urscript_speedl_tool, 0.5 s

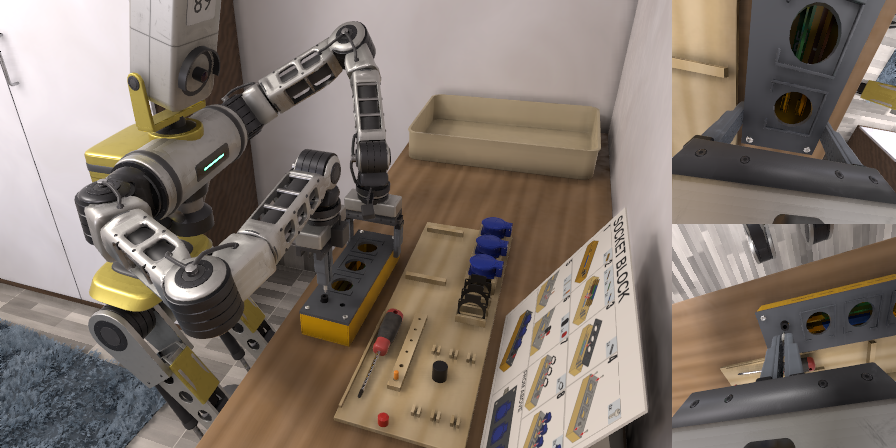R -42 592 811, 1 100 0, 39 0 92, 5. L 56 662 1009, 0 100 0, -92 0 39, 96. Base. Camera 707, -2 51 86, 100 4 0

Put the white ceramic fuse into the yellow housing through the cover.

speedl(in_tool([0.005, 0.001, -0.001, 0.00, 0.00, 0.00]), a=5) # right
rq_move(254) # right
speedl(in_tool([0.000, 0.000, 0.000, 0.00, 0.00, 0.00]), a=5) # left
rq_move(126) # left
set_base([0.000, 0.000, 0.000])
